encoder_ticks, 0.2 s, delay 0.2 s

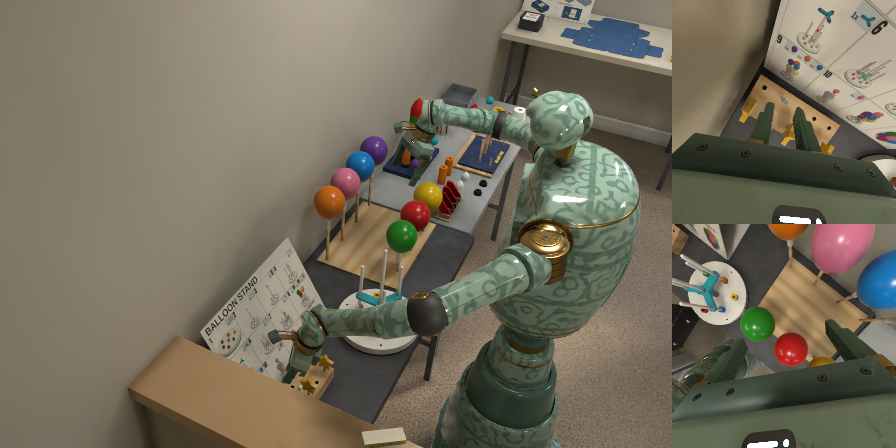R joints 59 55 -45 116 111 -110 44, 468 -245 345, 28 24 -93, 66 -75 0, 109. L joints 87 52 -118 67 101 -47 44, 571 457 148, 33 6 -94, 19 -98 0, 28. Torso joints 411. Base. Camera 161 1460 1497, 23 -75 -62, -95 -32 4
2721,2674,1540,3365,3306,795,2550,109,3042,2638,703,2807,3192,1515,2553,28,411,0,0,2048

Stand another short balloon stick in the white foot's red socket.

2721,2674,1540,3366,3306,795,2550,109,2957,2570,742,2671,3240,1552,2461,28,411,0,0,2048
